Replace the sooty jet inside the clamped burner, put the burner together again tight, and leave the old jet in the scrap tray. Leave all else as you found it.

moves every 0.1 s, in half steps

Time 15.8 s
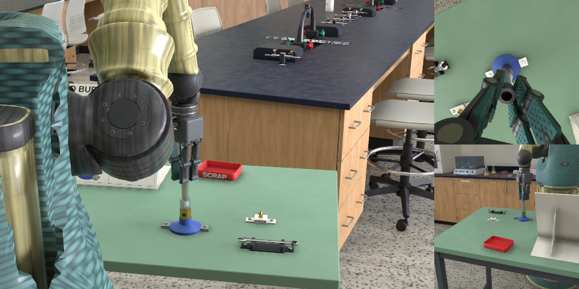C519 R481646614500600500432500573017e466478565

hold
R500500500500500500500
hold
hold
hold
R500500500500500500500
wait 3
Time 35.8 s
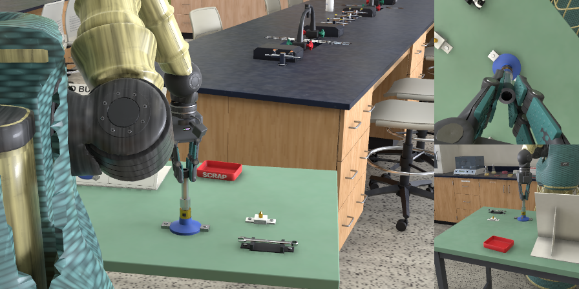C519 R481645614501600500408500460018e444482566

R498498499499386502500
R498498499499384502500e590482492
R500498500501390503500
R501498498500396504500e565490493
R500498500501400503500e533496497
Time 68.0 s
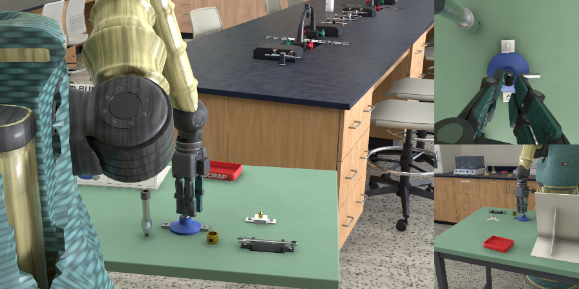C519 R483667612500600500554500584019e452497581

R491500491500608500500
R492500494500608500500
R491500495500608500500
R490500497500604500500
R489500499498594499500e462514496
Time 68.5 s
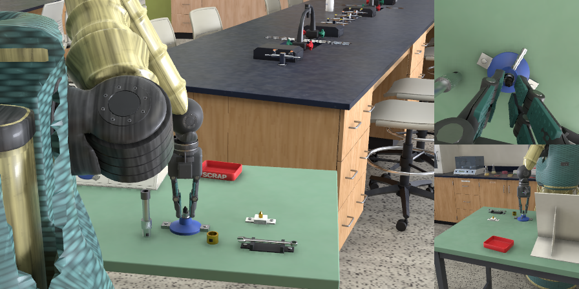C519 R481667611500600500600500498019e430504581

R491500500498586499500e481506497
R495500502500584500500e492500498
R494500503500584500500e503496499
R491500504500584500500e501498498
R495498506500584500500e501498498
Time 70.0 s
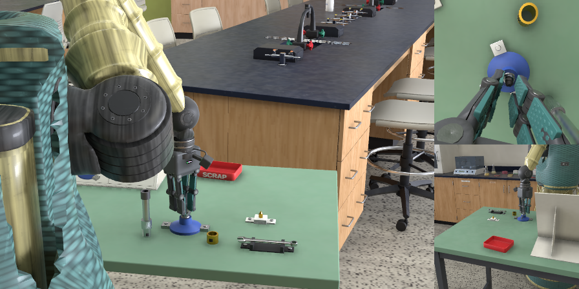C519 R479667616500600500422500437019e427505581

R504500505499564502488e534488504
R504500502500540500500e538484501
R500500500500512500500e531484500
R496498498501472498500e550478499
R495498497500436500500
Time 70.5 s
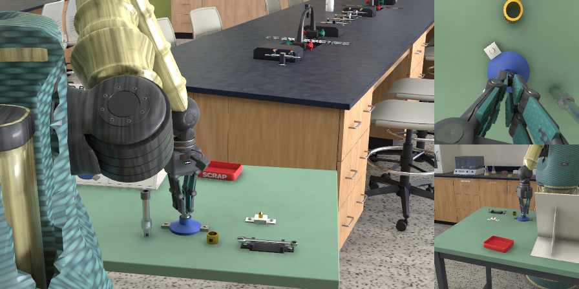C519 R479667616500600500417500444009e438501581

R495498493500412500497
R494498490500396500497
R495498488500390500497e577476495
R497498487499390502500e581478495
R499498488499390502500e573484495
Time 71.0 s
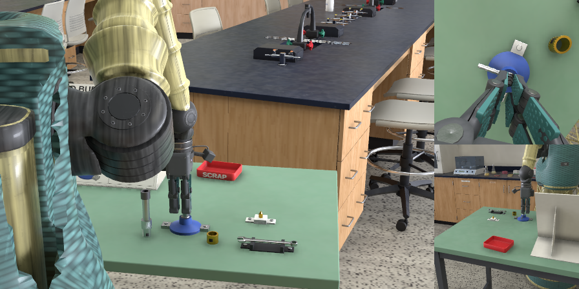C519 R478667613500600500503500400009e455495580

R502498488499390502500e565488496
R506498489499390502500e559490495
R507498490500390500500e552492495
R508498493500394500500e536494496
R507498495500402500500e517496498
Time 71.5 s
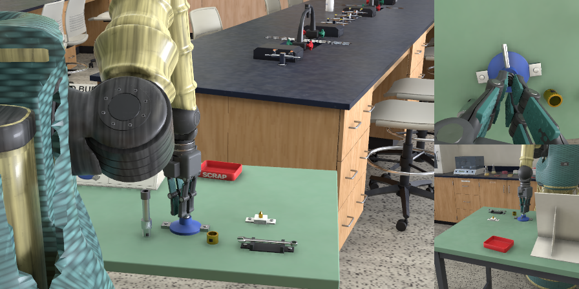C519 R480667611500600500588500452009e470493579

R508498497500406500500e505498498
R510498498500406500500
R509498500500404500500
R508498502501404498500
R509498505501402498500
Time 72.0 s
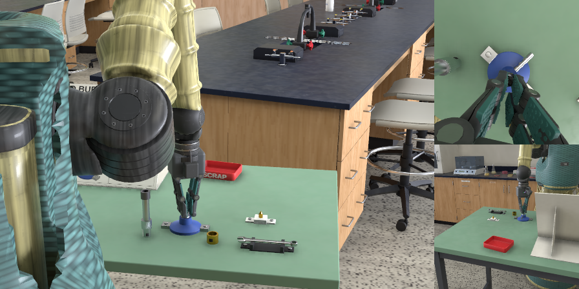C519 R482667611500600500591500541009e473493579

R508498506500400500500
R506498505500400500500
R505498507503400499500
R503496508503400499500
R502496510500402500500
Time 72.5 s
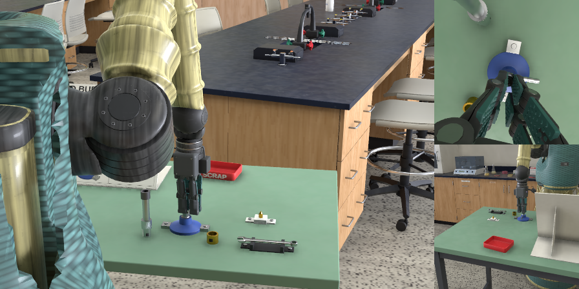C519 R484667613500600500518500598009e474493579

R500496509500402500500
R497496510502400501500
R495496509502400501500
R494496508502404501500
R495496506502420501500
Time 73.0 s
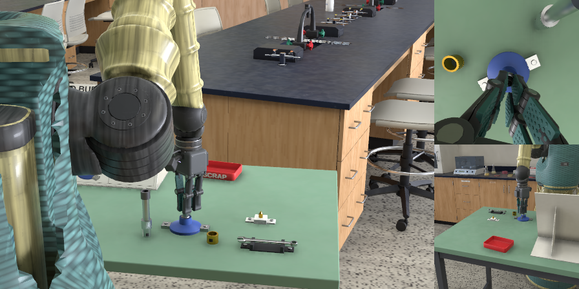C519 R483667615500600500432500573009e472494580

R494496503500440500500
R497496501500468500500
hold
hold
R498498499500500500510
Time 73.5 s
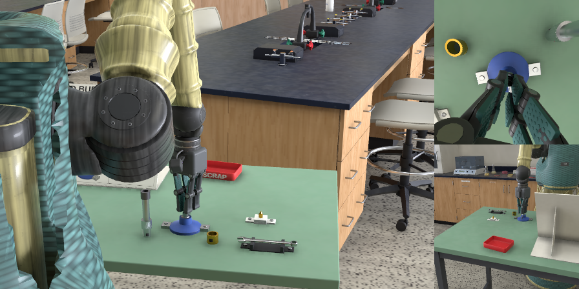C519 R483667616500600500418500557009e472494580

hold
hold
hold
R503500499500510500500
R504500497500542500500
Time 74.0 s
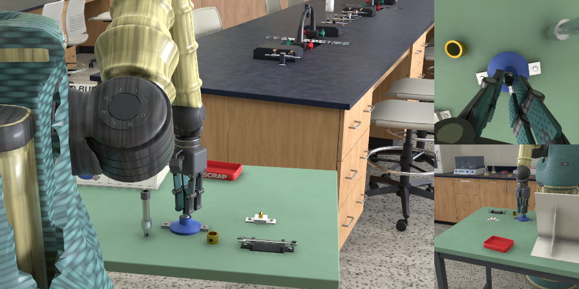C519 R483667616500600500423500563019e471494580

R504498493500576500500
R503498490500596500500
R503500490500606500500
R503500490500610500500
R498500490500608500500
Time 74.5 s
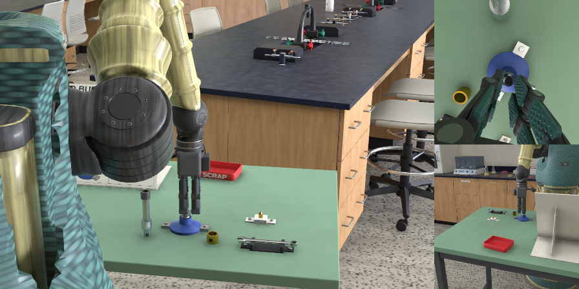C519 R484667613500600500509500600019e461495581

R497500489500608500500
R495500488500608500500
R494500490500608500500
R492500494498610499500
R491500495498608499500
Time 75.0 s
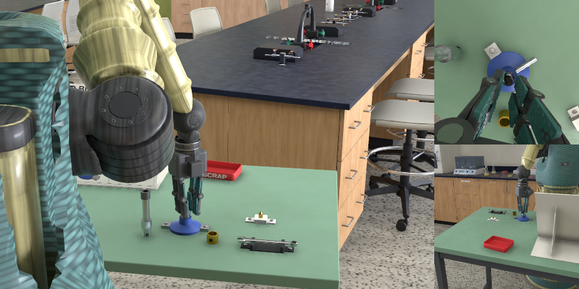C519 R482667611500600500591500541019e439500581

R488500496500606500500
R489500499500598500500e457516496
R493500501500588500500e486502497
R495500502500584500500e501496498
R492500503500584500500e505494498
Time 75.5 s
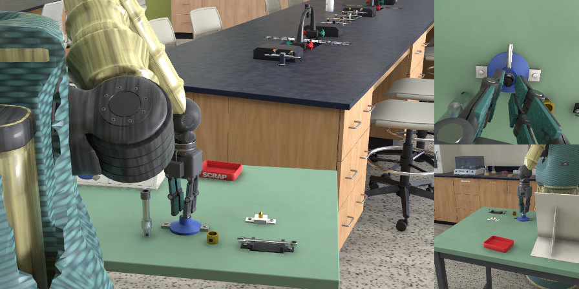C519 R480667611500600500589500455019e428504580

R491498504500584500500e498498499
R493498505500584500500e498500499
R495500506500584500500e504498500
R496500507500584500500e498502499
R498500508500584500500e497502501
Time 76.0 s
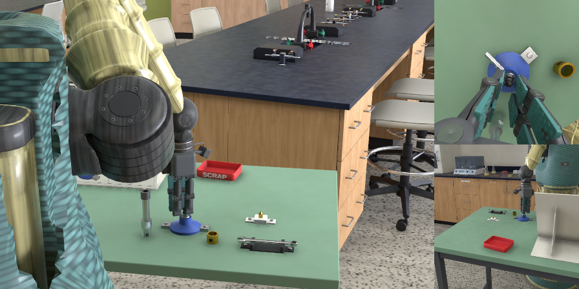C519 R478667613500600500528500404019e428504580

R498500508500584500500e504500502
R498498508500584500500e499502502
R501500507499584502500e499504502
R503500508499584502500e495508502
R503500506500584500500e495506502
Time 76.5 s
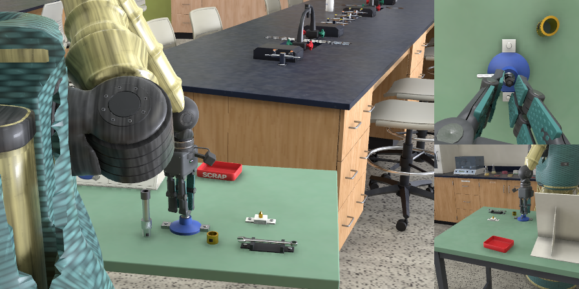C519 R479667615500600500450500414019e428505581

R503498506500584500500e505500503
R504498505500578500500e519494503
R507500504498568499500e534488504
R505500503500548500488e535488502
R501500503500522500500
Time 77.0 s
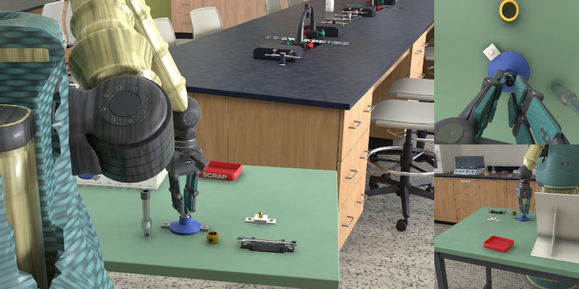C519 R480667616500600500410500457010e433503581

hold
hold
R498498499500478500500e523486499
R495498497500442500497
R494498495500414500497
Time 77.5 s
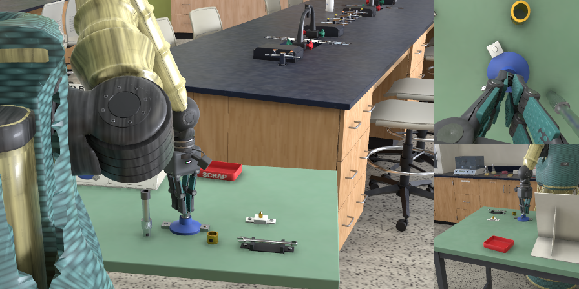C519 R479667616500600500425500434009e437501581

R493498492500398500497e576470497
R494498490500392500500
R497496489501390503500
R499496488499390502500e580480494
R501496489499390502500
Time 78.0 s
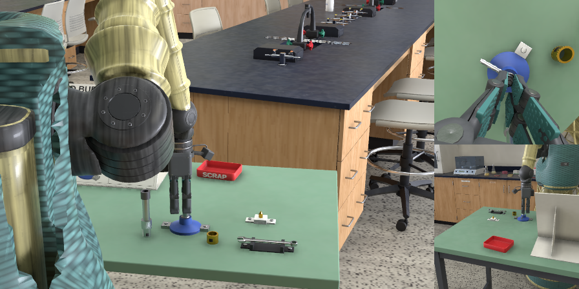C519 R478667613501600500520500402009e457495580

R504496488499390502500
R506496489500392500500
R506496492500396500500
R507496495500400500500
R509496496500404500500
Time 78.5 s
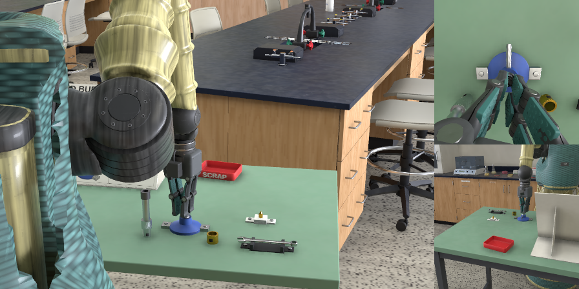C519 R480667611500600500594500465009e471493579

R508496497500406500500
R509496500500406500500
R509496500500404500500
R510496503501402498500
R509496505501400498500
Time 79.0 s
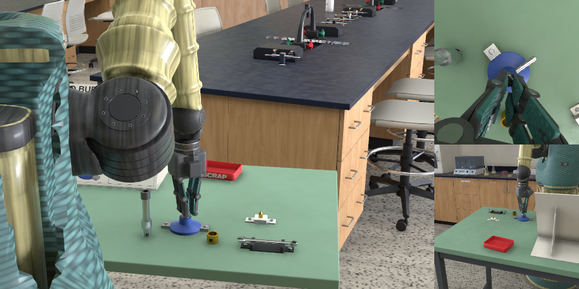C519 R483667611500600500584500555009e473493579

R506496505500400500500
R505496507500400500500
R504496509502400501500
R502496510503400499500
R500496509503402499500
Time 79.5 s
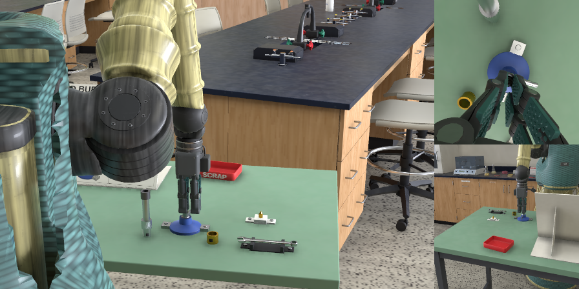C519 R484667613500600500502500600009e473493580

R497496510500402500500
R495496509500400500500
R495496509502402501500
R495496506502416501500
R495496504502434501500
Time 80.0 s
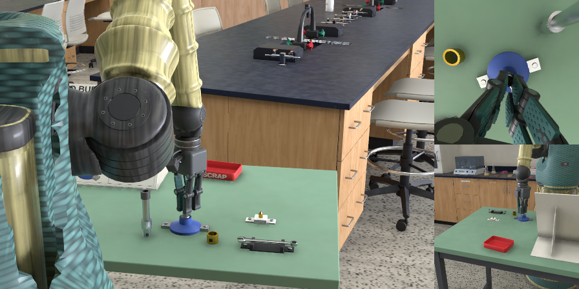C519 R483667616500600500425500566009e472494580

R496496503502462501500
hold
hold
hold
hold
R500496500500500500510
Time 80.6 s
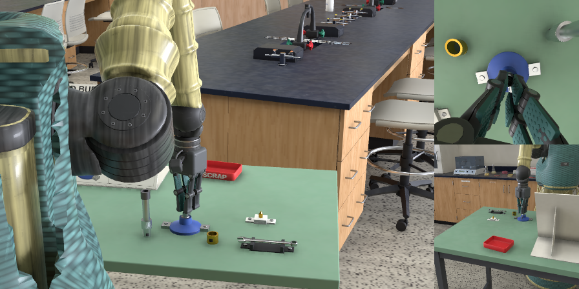C519 R483667616500600500418500558009e472494580

hold
hold
hold
R501502498500518500500
R503500495500554500500
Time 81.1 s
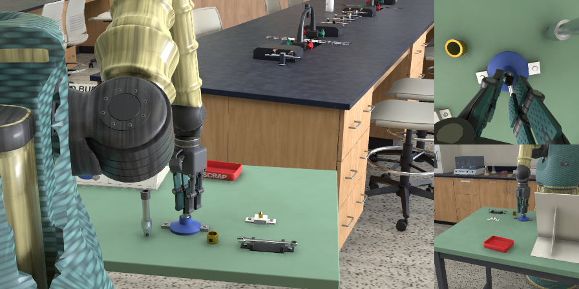C519 R483667616500600500422500562019e471494580

R504500493500582500500
R503500490500600500500
R501500489499608502500
R501498489499608502500
R499498488500608500500
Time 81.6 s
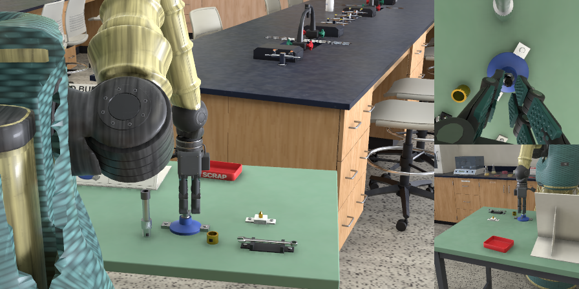C519 R484667613499600500504500600019e460495580

R497500489498610499500
R494500490498608499500
R493500492500608500500
R492500494500608500500
R491500495500608500500
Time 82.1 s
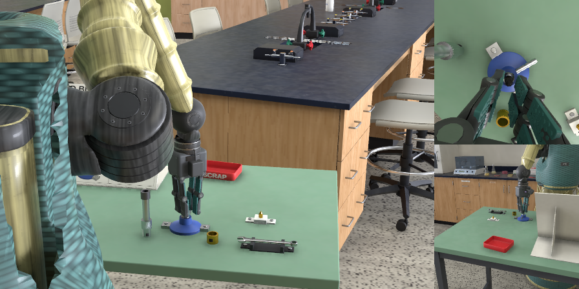C519 R482667611500600500589500546019e438500581

R488500496500604500500e422532498
R489500499498594499500e463514497
R493500501498586499500e492500498
R495500502500584500500e496498498
R494500503500584500500e503496499
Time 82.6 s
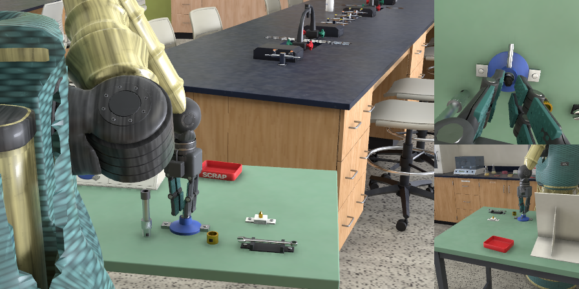C519 R480667611500600500591500458019e428504580

R491500504500584500500e503498499
R493498505500584500500e496500498
R496498507500584500500e503498499
R496500507500584500500e504498500
R496500507500584500500e497502501
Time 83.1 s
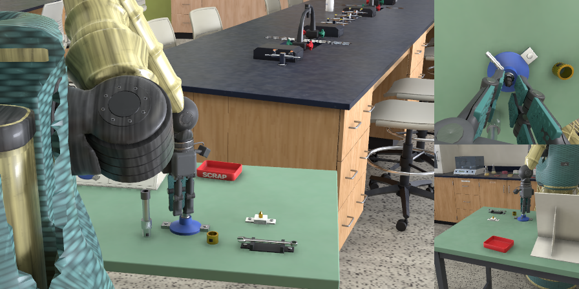C519 R478667612500600500532500405019e428504580

R497500510500584500500e499502502
R500500509500584500500e504500502
R503500508500584500500e499504502
R503498506500584500500e504502502
R503498506500586500500e495506502
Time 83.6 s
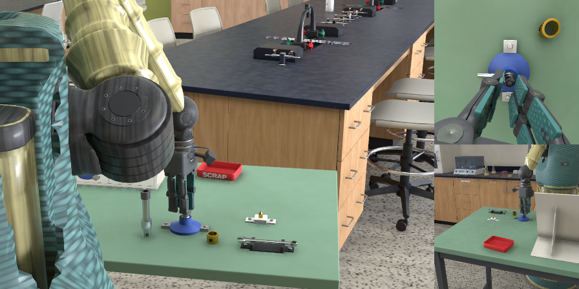C519 R479667615500600500453500412019e428504580

R503500506500584500500e501504503
R504500505500576500500e521494504
R505500503500564500488e537486503
R504500502500540500500e529490501
hold
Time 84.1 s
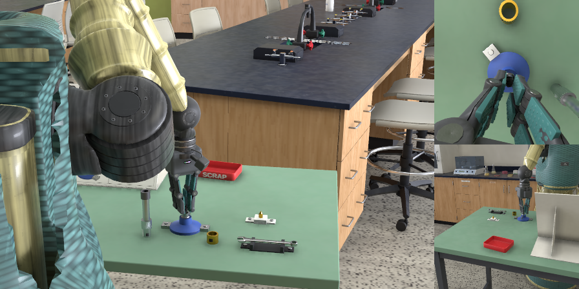C519 R480667616500600500410500457009e433503581

hold
R499498502500496500500
R496498498499468502497
R495498497500432500497e548476498
R492498494500408500497
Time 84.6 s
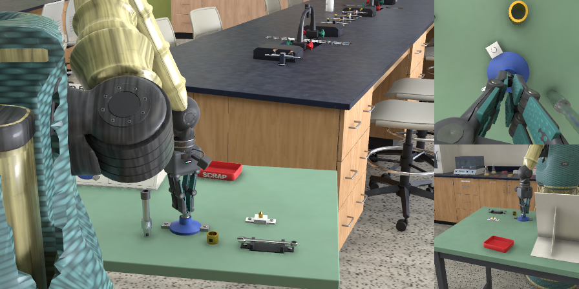C519 R479667616501600500423500436009e438501581

R493498492499396502500e578470498
R494496490499390502500
R497496489501390503500
R499496488501390503500e575482494
R501496489500390500500e569486493
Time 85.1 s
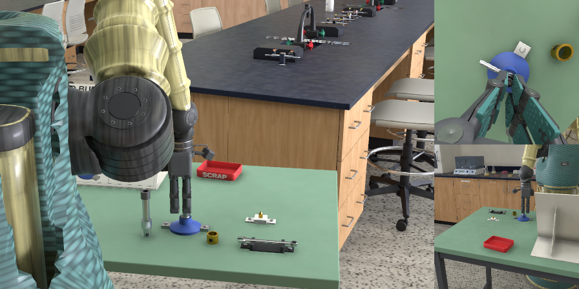C519 R478667613500600500516500401009e458494580

R504496488500392500500e562488494
R505496491499392502500e557492494
R506496492499396502500e541494494
R507496495500402500500e522496498
R507496495500406500500e510496498
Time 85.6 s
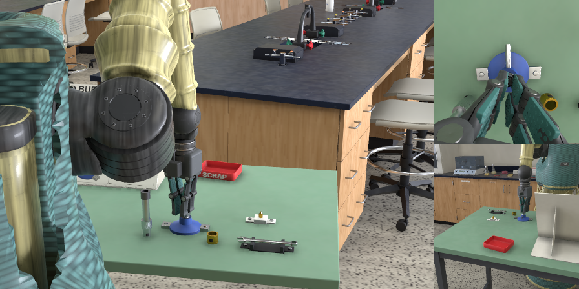C519 R480667611500600500592500462009e471493579

R508496497500406500500e505498498
R510496498500404500500
R509496500501402498500
R508496502501402498500
R507496504500402500500
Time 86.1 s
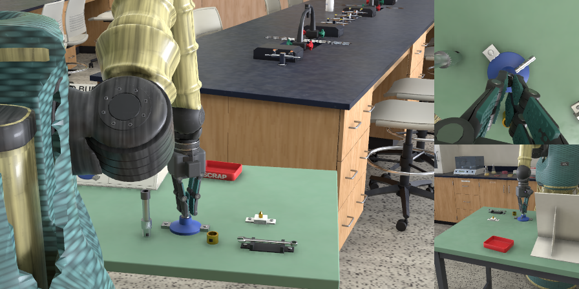C519 R482667611500600500586500552009e473493579

R506496505500400500500
R505496507500400500500
R504496509500400500500
R503496508503400499500
R500496509503400499500
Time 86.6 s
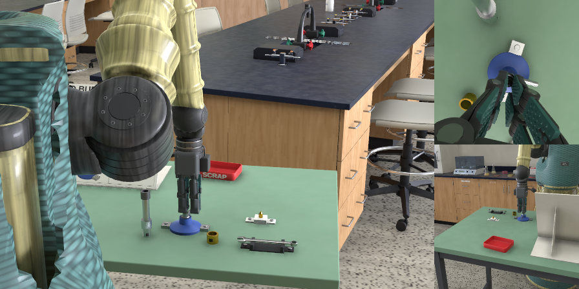C519 R484667613500600500506500600009e473493580

R498496508500400500500
R495496509500400500500
R496496507502406501500
R495496506502422501500
R495496504500444500500
